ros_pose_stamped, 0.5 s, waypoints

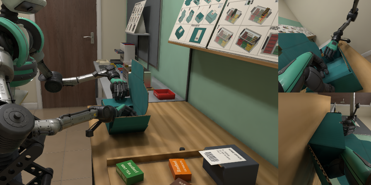R 527 -108 31, 82 5 -57, 1 99 10, 0, tips 12 41 122, 19 53 125, 4 53 125, -12 55 122, -30 50 109. L 491 103 85, 1 -55 -83, -14 82 -55, 26, tips 15 0 125, 21 -43 118, 5 -39 112, -11 -44 113, -23 -47 103. Base. Camera 312 -1041 459, 24 93 -28, 97 -24 3
right_pose: {position: {x: 0.5269, y: -0.1075, z: 0.0314}, orientation: {x: 0.028, y: 0.885, z: 0.041, w: 0.462}}
right_gripper: {position: 0.0000}
right_thumb: {thumb_x: 0.0121, thumb_y: 0.0410, thumb_z: 0.1224}
right_index: {index_x: 0.0192, index_y: 0.0525, index_z: 0.1250}
right_middle: {middle_x: 0.0040, middle_y: 0.0535, middle_z: 0.1251}
right_ring: {ring_x: -0.0122, ring_y: 0.0552, ring_z: 0.1216}
right_little: {little_x: -0.0295, little_y: 0.0500, little_z: 0.1089}
left_pose: {position: {x: 0.4912, y: 0.1026, z: 0.0849}, orientation: {x: 0.070, y: -0.955, z: 0.289, w: 0.017}}
left_gripper: {position: 0.0264}
left_thumb: {thumb_x: 0.0154, thumb_y: 0.0005, thumb_z: 0.1246}
left_index: {index_x: 0.0207, index_y: -0.0431, index_z: 0.1176}
left_middle: {middle_x: 0.0050, middle_y: -0.0387, middle_z: 0.1122}
left_ring: {ring_x: -0.0113, ring_y: -0.0440, ring_z: 0.1127}
left_little: {little_x: -0.0229, little_y: -0.0470, little_z: 0.1033}
base: {forward: 0.0000, left: 0.0000, turn_left: 0.000}

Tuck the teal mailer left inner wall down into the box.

right_pose: {position: {x: 0.5278, y: -0.1096, z: 0.0211}, orientation: {x: 0.029, y: 0.885, z: 0.040, w: 0.463}}
right_thumb: {thumb_x: 0.0183, thumb_y: 0.0655, thumb_z: 0.1108}
right_index: {index_x: 0.0196, index_y: 0.0357, index_z: 0.1169}
right_middle: {middle_x: 0.0041, middle_y: 0.0455, middle_z: 0.1210}
right_ring: {ring_x: -0.0121, ring_y: 0.0537, ring_z: 0.1211}
right_little: {little_x: -0.0260, little_y: 0.0495, little_z: 0.1087}
left_pose: {position: {x: 0.4931, y: 0.0915, z: 0.0749}, orientation: {x: 0.072, y: -0.976, z: 0.205, w: 0.019}}
left_gripper: {position: 0.0112}
left_thumb: {thumb_x: 0.0156, thumb_y: -0.0046, thumb_z: 0.1251}
left_index: {index_x: 0.0207, index_y: -0.0430, index_z: 0.1175}
left_middle: {middle_x: 0.0050, middle_y: -0.0370, middle_z: 0.1116}
left_ring: {ring_x: -0.0113, ring_y: -0.0438, ring_z: 0.1126}
left_little: {little_x: -0.0229, little_y: -0.0470, little_z: 0.1032}
base: {forward: 0.0000, left: -0.0001, turn_left: 0.000}
